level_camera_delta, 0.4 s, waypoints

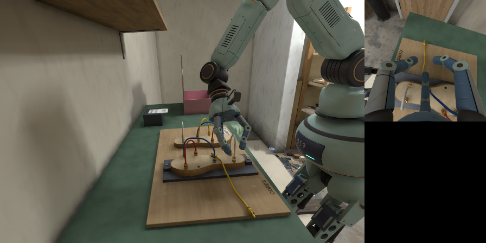R 129 258 449, 10 73 -68, -96 24 12, 37, tips 0 -26 146, 23 13 146, -23 14 147. Base. Camera 393, -2 36 93, 100 5 0

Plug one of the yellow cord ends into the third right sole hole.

R506526468502542454501t500500500i500500500m500500500 B500500500
